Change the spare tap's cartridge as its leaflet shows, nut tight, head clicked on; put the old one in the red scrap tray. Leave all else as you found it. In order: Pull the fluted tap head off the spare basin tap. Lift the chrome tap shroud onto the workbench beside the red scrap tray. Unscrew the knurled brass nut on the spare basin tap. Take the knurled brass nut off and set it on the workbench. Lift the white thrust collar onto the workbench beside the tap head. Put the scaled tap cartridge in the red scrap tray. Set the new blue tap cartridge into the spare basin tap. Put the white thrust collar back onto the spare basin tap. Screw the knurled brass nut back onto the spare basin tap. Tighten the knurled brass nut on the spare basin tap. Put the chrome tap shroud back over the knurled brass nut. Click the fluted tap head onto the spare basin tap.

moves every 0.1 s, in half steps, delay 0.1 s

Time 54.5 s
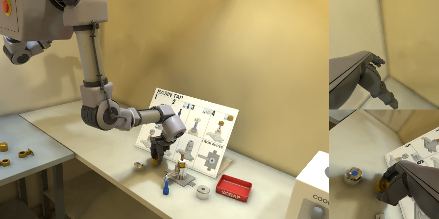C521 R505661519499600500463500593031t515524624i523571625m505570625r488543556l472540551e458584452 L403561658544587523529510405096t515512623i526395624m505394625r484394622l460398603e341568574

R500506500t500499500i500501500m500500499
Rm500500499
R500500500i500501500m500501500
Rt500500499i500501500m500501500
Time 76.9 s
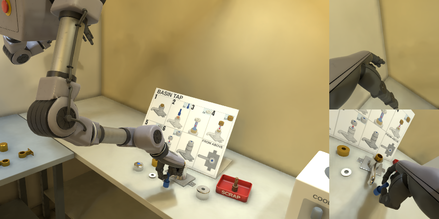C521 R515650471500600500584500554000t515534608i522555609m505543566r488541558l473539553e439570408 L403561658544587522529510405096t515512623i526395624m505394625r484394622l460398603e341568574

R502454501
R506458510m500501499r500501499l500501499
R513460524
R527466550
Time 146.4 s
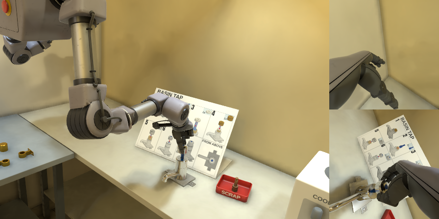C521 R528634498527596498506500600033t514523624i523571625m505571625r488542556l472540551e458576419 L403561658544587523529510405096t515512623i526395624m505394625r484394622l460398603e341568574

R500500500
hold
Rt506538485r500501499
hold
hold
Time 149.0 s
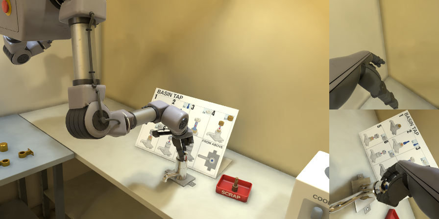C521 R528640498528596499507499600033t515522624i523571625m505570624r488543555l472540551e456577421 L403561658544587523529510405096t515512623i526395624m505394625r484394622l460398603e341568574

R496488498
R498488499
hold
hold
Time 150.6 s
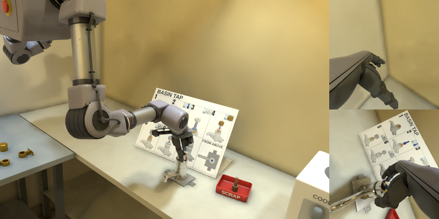C521 R528640498528596498507500600059t515510624i524585626m505585625r489540562l473539556e457577421 L403561658544587523529510405096t515512623i526395624m505394625r484394622l460398603e341568574

R500492500i500499500
R500480500i500499500m500499500
R498466499t500497500i500502500m500503500r500500501
R494450499t500493500i501506500m500506500
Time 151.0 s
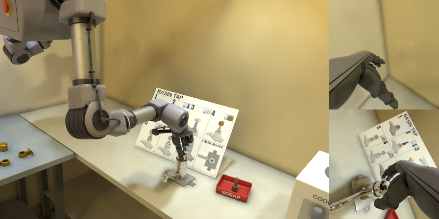C521 R528637498528596498507500600063t515508624i524586625m505586625r489540565l473538559e457576419 L403561658544587523529510405096t515512623i526395624m505394625r484394622l460398603e341568574

R477440498t500490500i501509500m500509500
R453436496t500489500i501511500m500510500
R435438493m500508500
R424438493
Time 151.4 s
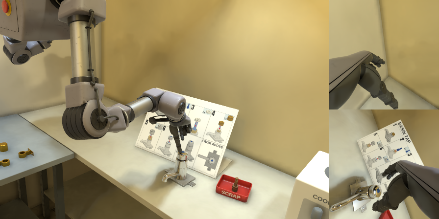C521 R523626497528596498507500600082t515498624i525595626m505595625r489540566l473538559e455574415 L403561658544587522529510405096t515512623i526395624m505394625r484394622l460398603e341568574

R433448492
R447460495
R464472496
R477482498
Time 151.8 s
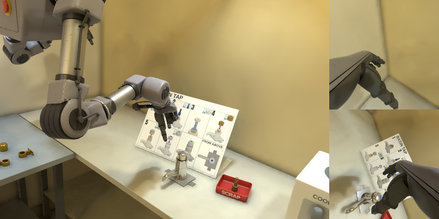C521 R509615495528596498507500600090t515494624i525599625m505599625r489540566l473538559e444573411 L403561658544587522529510405096t515512623i526395624m505394625r484394622l460398603e341568574

R487490498
R493494501
hold
hold
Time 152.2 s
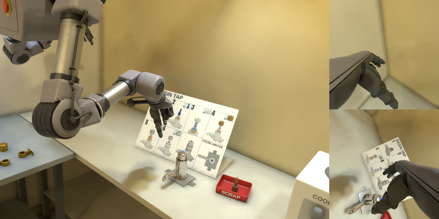C521 R505612495528596498507500600090t515494624i525599625m505599625r489540566l473538559e440573412 L403561658544587523529510405096t515512623i526395624m505394625r484394622l460398603e341568574

hold
hold
hold
hold
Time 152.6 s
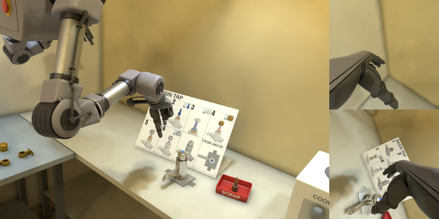C521 R505612495528596498507500600090t515494624i525599625m505599625r489540566l473538559e440573412 L403561658544587523529510405096t515512623i526395624m505394625r484394622l460398603e341568574

hold
hold
hold
hold
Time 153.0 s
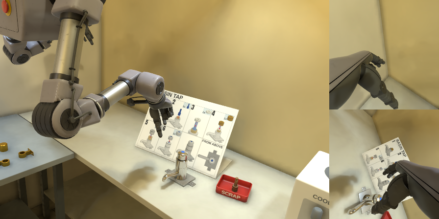C521 R505612495528596498507500600090t515494624i525599625m505599625r489540566l473538559e440573412 L403561658544587523529510405096t515512623i526395624m505394625r484394622l460398603e341568574

done
